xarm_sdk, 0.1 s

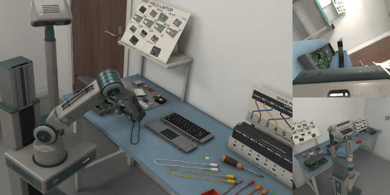R 56 414 115, -100 7 7, 9 38 92, 12. Base. Camera 1124 -801 1013, -49 73 -48, 80 59 8
arm.set_servo_cartesian([55.6, 413.9, 114.5, 85.6, -22.5, -92.4])
arm.set_gripper_position(91)
base.move(0.0, 0.0, 0.0)

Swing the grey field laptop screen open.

arm.set_servo_cartesian([55.6, 414.1, 114.4, 85.6, -22.5, -92.4])
arm.set_gripper_position(0)
